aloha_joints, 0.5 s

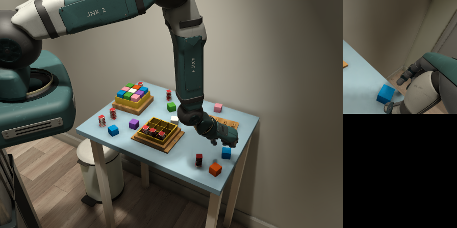R joints 8 68 107 -38 36, 602 -45 76, 24 33 -92, 81 -59 0, 25, tips 15 19 124, 15 74 126, 6 44 74. Torso joints 816. Base. Camera 103 -634 743, 36 72 -59, 90 -44 2
[0.142, 1.193, 1.859, -0.659, 0.631, 0.26, 0.015, 0.019, 0.124, 0.015, 0.074, 0.126, 0.006, 0.044, 0.074, 0.816, 0.000, 0.000, 0.000]

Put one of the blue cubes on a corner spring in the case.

[0.131, 1.320, 1.683, -0.607, 0.622, 0.26, 0.015, 0.019, 0.124, 0.015, 0.074, 0.126, 0.006, 0.044, 0.074, 0.816, 0.000, 0.000, 0.000]
